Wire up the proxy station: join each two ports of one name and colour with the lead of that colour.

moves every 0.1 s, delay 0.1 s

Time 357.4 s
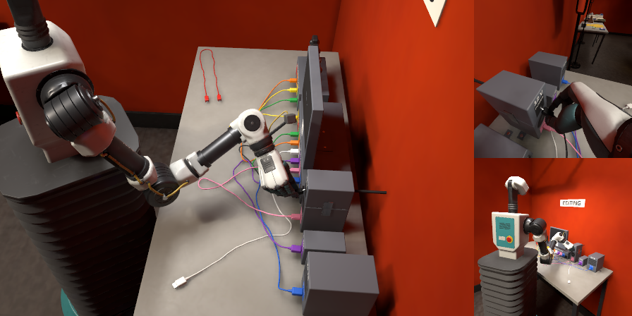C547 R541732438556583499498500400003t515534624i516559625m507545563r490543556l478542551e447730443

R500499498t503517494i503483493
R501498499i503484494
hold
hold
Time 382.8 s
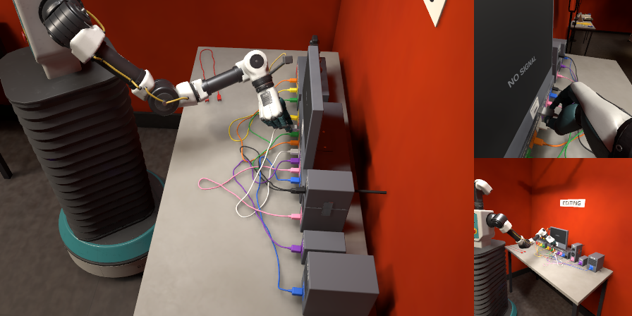C547 R543734505556583493489500401006t516532624i515562625m507545562r490543556l478542551e442716521

R502497501
R502497501
R502497500
R501498500
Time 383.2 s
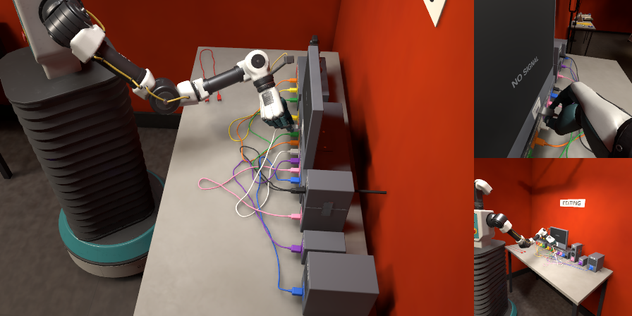C547 R544734505556583493489500401006t516532624i515562625m507545562r490543556l478542551e443715521

R501498500
R502498500
R502498500
R502498501
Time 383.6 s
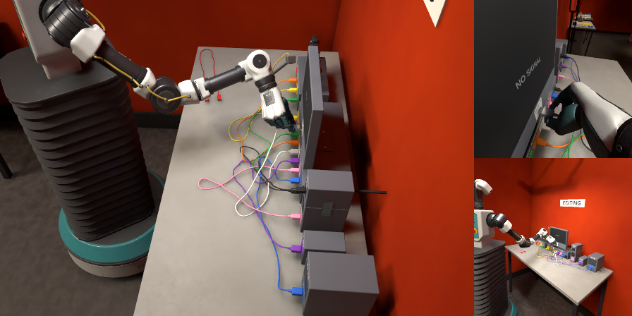C547 R545734505556583493489500401006t515532624i515562625m507545562r490543556l478542551e444714522

Rt502510498i501490497l500500499
Rt503512497i502488496
Rt503514496i502486495
Rt504515495i503484494
Rt504517494i503482493
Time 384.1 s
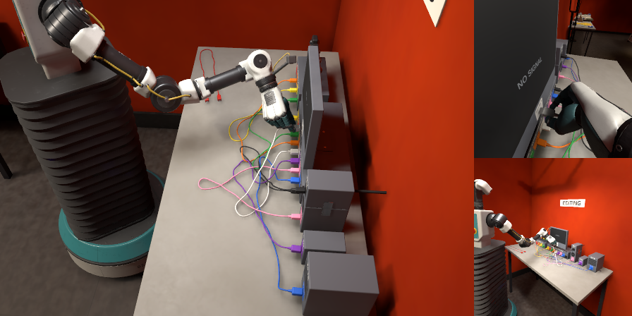C547 R545734505555583493489500401005t514533624i515562625m507545562r490543556l478542551e444714522

Rt505526489i505474488m500500501
R502498501501501499500t506529487i506471486
R503498502t506529487
R503498502502502499500
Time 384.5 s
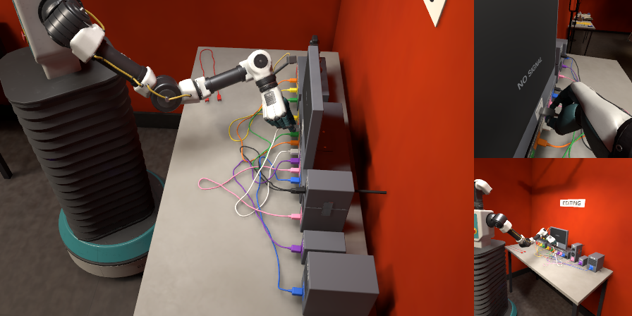C547 R546734505556583493488500401004t514534624i515561625m507545563r490543556l478542551e445714522

Ri506470486
Ri506471486
R503499502500500499500
hold
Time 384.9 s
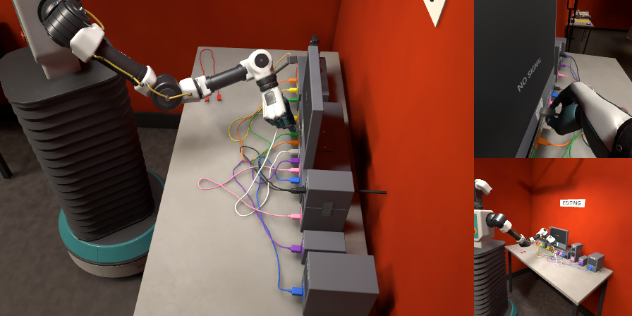C547 R546734505556583493486502401004t514534624i515562625m507545563r490543556l478542551e445713523

hold
R499498500499498500500
R494498500498497501500
R493499500
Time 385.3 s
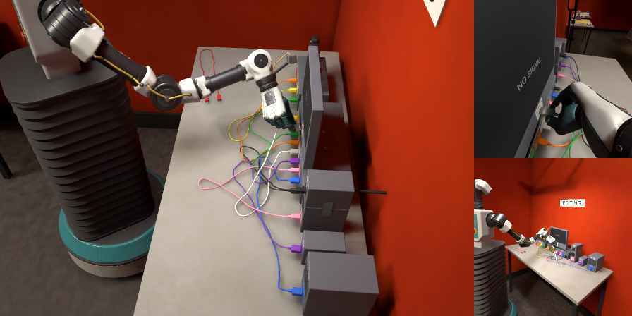C547 R545734505556583493487501401004t515534624i515562625m507545563r490543556l478542551e445714523

R493499500500499500500t504525490i505473488m500500499
Rt502517494i504480493r499500499
Rt500511497i502486496
Ri501486495
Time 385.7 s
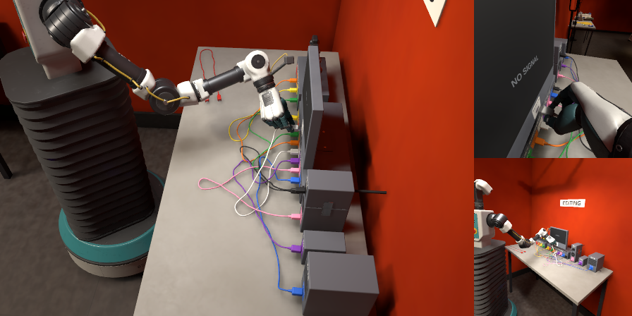C547 R544734505556583494489500401005t518533624i517562625m507545562r490543556l478542550e443716521

Rt500513496
hold
hold
R498498502500499500500t501512496i502489496
R498498502500498500500t500511497i501490497
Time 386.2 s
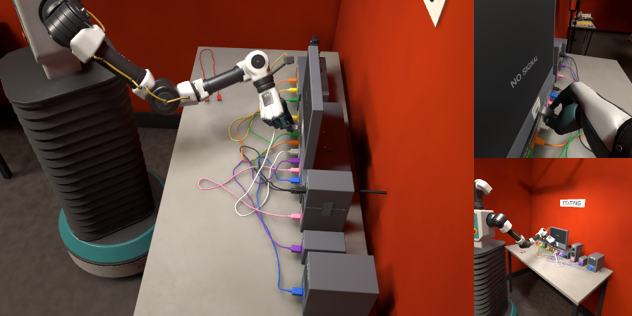C547 R544734505555583494489500401006t517532624i516561625m507545562r489543556l478542550e443716521

R499499502t500510497
R500499500i502491497
R501498500t500509498i501491497
R502498500
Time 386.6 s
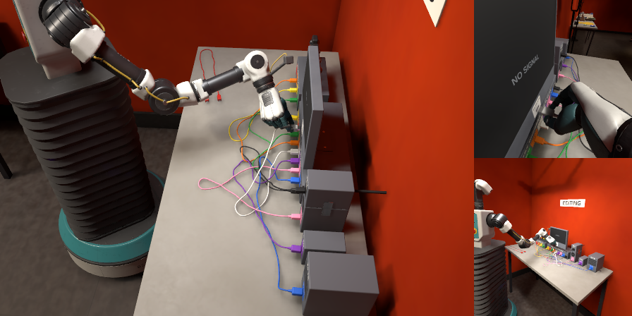C547 R544734505555583495490500400006t517532624i515562625m507545562r489543556l478542550e443716521

R502497500t500508498
R502497501
R501497501
R501498500i501492498
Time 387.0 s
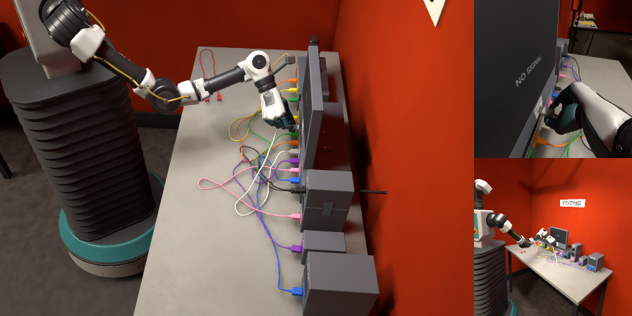C547 R545734505555583495490500400006t517532625i515561625m507545562r489543556l478542550e444715521

hold
R500498500
Rt501510497i502489497
Rt501512497i502487496
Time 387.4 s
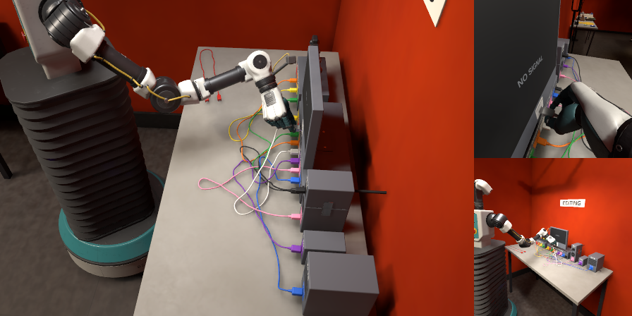C547 R546734505555583495490500400006t516532625i515562625m507545562r489543556l478542550e444714521

Rt501514496i502485495
R500498501t502522492i504478491m500500501r500500501l500500501
R501498501500501499500t503530487i506471486
R502498501501502498500i506470486
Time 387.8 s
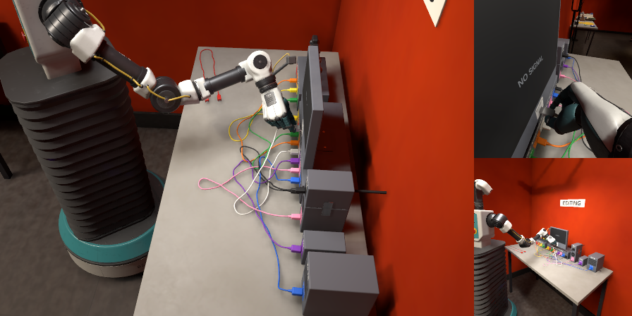C547 R546734505555583495490500400005t516533624i515561625m507545562r489543556l478542551e444714522

R504498502502503498500t504530487i506469485r500500499
R505498502503504498500
R506497503503504497500
R507498503503503497500
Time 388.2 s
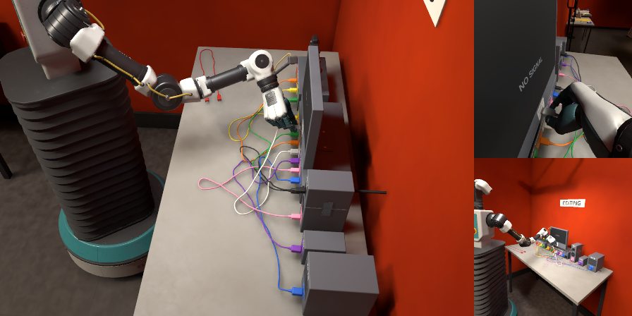C547 R547734505557582494485503401004t515534624i515561625m507545563r490543556l478542551e445713523

R508498504503503497500
R508498504
hold
hold
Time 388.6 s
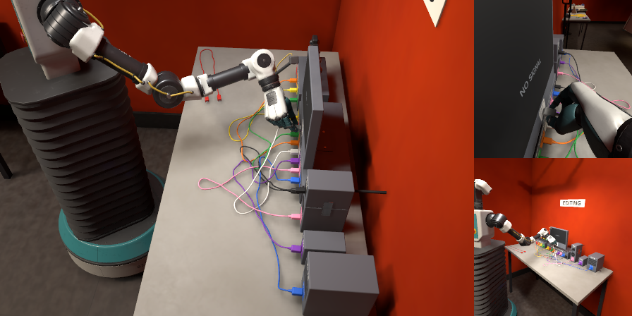C547 R547734505558581494481506402004t512535624i515562625m507545563r490543556l478542551e447712524

R506499503501500499500t509530486i507467484
R507499503t509531485i507466483
R508499503502501498500t510532485
R510499503502502497500t507533484
R510499503502501497500
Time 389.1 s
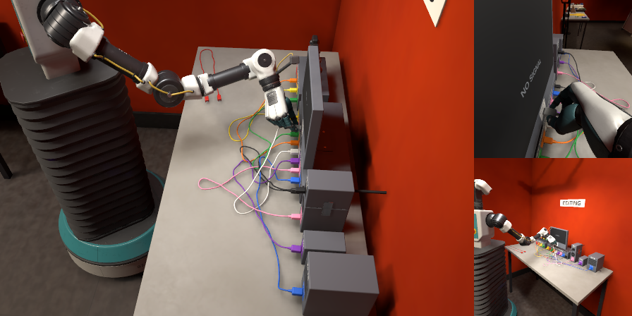C547 R548734505559581494479507402003t512536623i515563625m507545563r490543556l478542551e447711524

hold
hold
hold
hold
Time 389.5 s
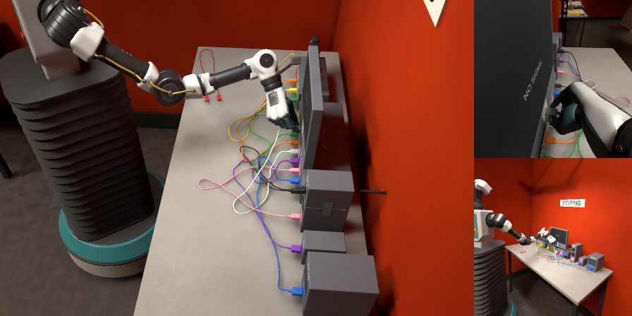C547 R549734505560580494478509403002t509537622i515564625m507545563r490543556l478542551e448710525

R502499503t505516494i503481493
R499498501t500499500i500499500
R498498500t500498500i500502500
Rt500496500i500503500
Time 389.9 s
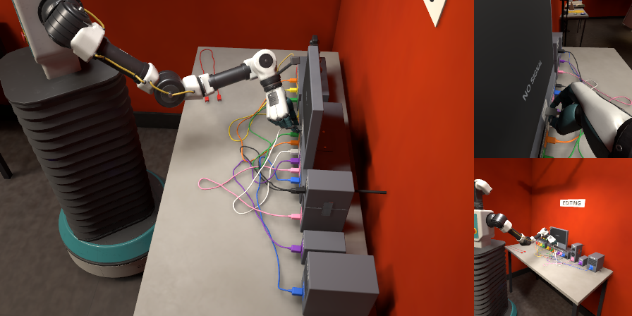C547 R549734505560579494479509403004t508536623i515566626m507545563r490543556l478542551e448711524

R497498501t502490501i500506500m500500502r500499502l500500501
R494496501t504490501i500505499m500499507r501497503l501498505
R486491501t504493501i500502499m500498508r500498506l501499503
R479488501500498501500t504497501i500498500m500499507r500499504l501498505
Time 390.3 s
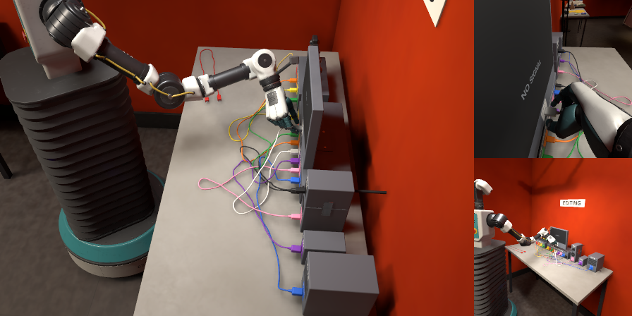C547 R548733505561579495479509403016t511527624i515571625m507544568r490541558l478540554e447712523

R476489502500493504500m500500504l501499504
R475493504500487507500r500500502
R474498506500481510500m499500502r500500502
R473502508499477511500r500500502l500500501
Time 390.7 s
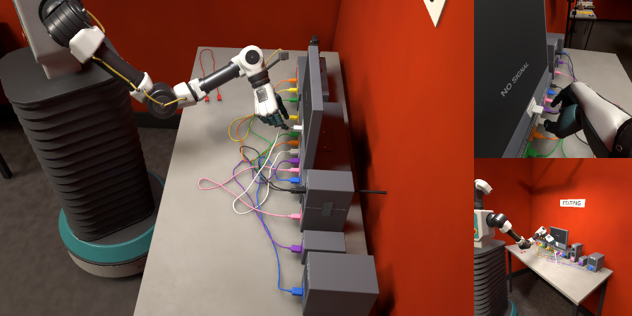C547 R538730507556583502490509401017t514525624i515570626m507544573r490540563l479539558e441717518

R475506510498474512500r500500502l500500501
R478509510497473513500r500500502
R481510510496473513500r500500502
R482510510494474512500
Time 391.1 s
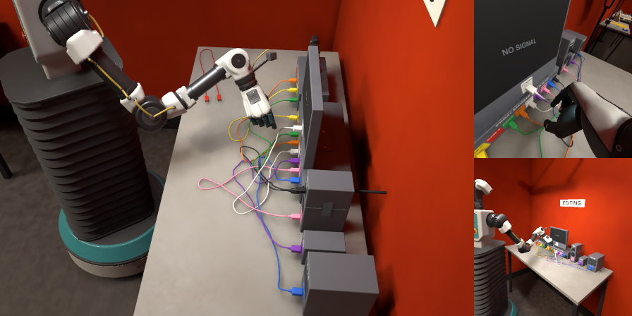C547 R528734511537592516525507403016t514525624i515569626m506543574r490540565l478539559e434721508

R483510510493474512500
R483510510492473511500
R483509510492473510500
R483509511491473509500
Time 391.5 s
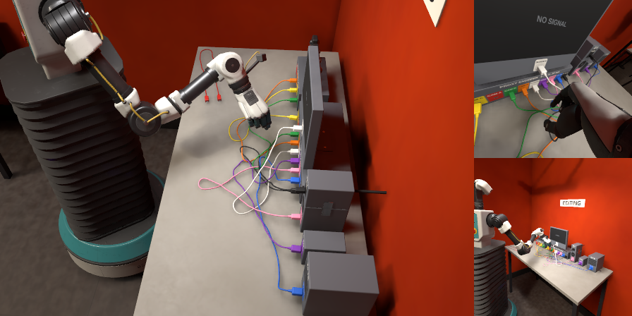C547 R521739515515598516558504419016t514525624i515569626m506543574r490540566l478539559e429723503

R482510511490473509500
R482511512489473508500
R482510513488473506500
R480512513488473505500
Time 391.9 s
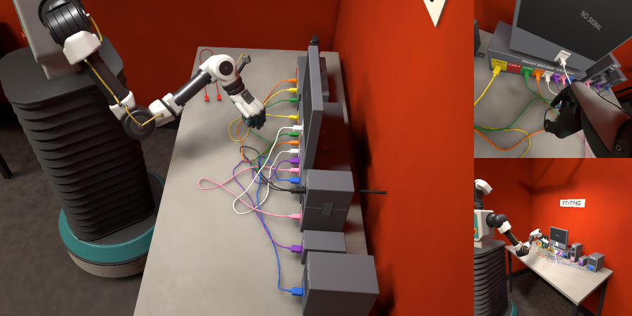C547 R513744519499600504584503446016t514525624i515569626m506543574r490540566l478539559e424726502

R479512513488474504500
R478513513488475503500
R478512513489477502500
R479512512490479501500
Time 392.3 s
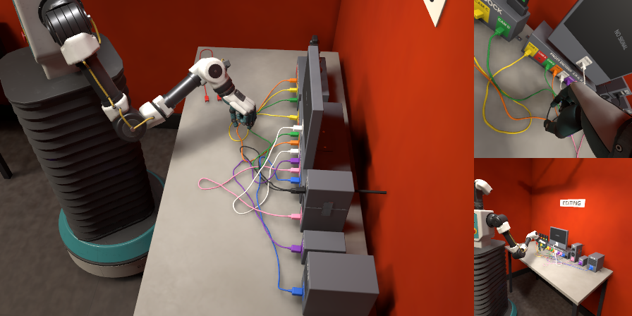C547 R505749523496599486598501478016t514525624i515569626m506543574r490540566l478539559e416730505

R481510511492483500500
R483509510494488500500
R489505506497493500500
hold
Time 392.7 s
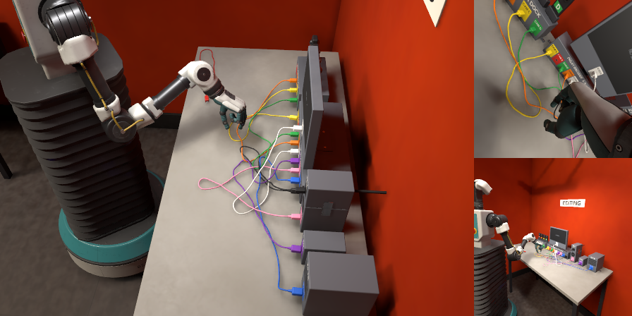C547 R498754527499597475600501500016t514525624i515569626m506543574r490540566l478539559e407734508

hold
hold
hold
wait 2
R500499502
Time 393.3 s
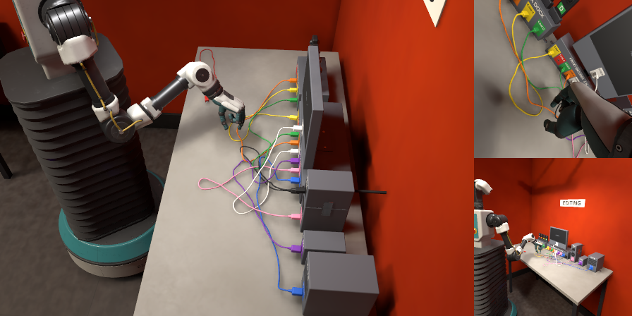C547 R498754527500597475600501501016t514525624i515569626m506543574r490540566l478539559e405735508

hold
hold
hold
B500504503
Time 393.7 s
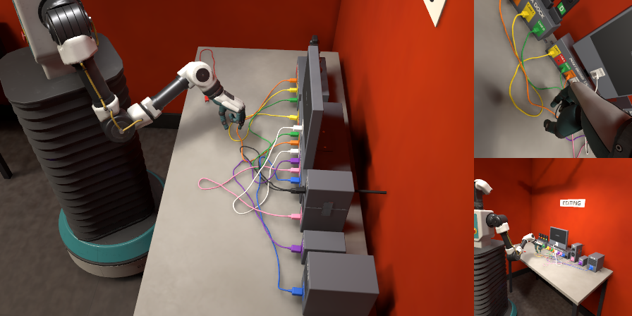C547 R498754527500597475600501501016t514525624i515569626m506543574r490540566l478539559e405735509

B501515510
B501530520
B501544528
B501553534
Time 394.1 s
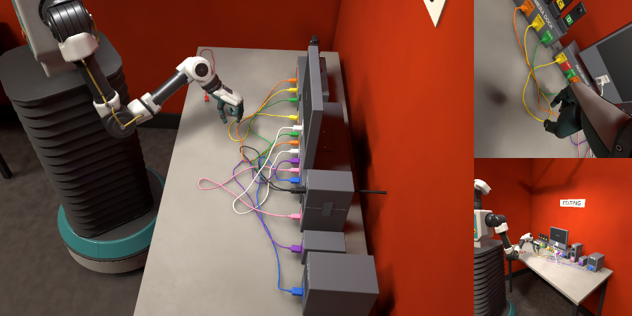C547 R496755540500597476600501505016t514525624i515569626m506543574r490540566l478539559e404735516

B502555536
B502553535
B501545530
B500532521
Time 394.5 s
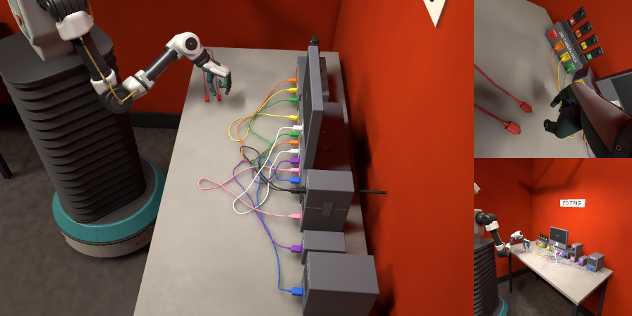C547 R485754577503597475599501516016t514525624i515569626m506543574r490540566l478539559e398735542

B500516511
hold
hold
hold
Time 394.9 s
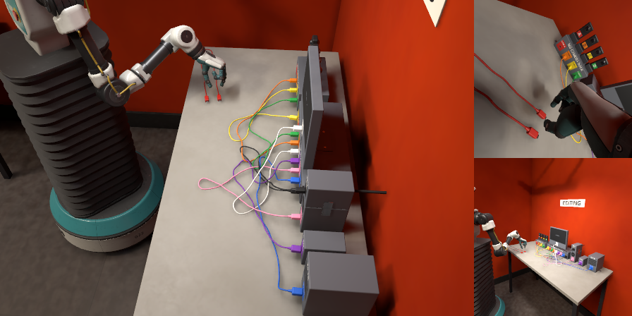C547 R482754585504597475598501519016t514525624i515569626m506543574r490540566l478539559e395735550

hold
hold
hold
hold
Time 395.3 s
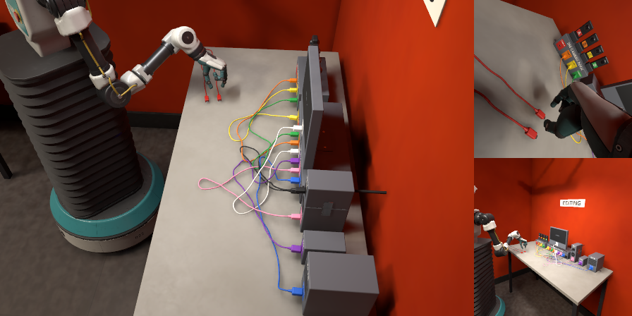C547 R482754585504597475598501519016t514525624i515569626m506543574r490540566l478539559e394735550

hold
hold
hold
R499500501i500499500
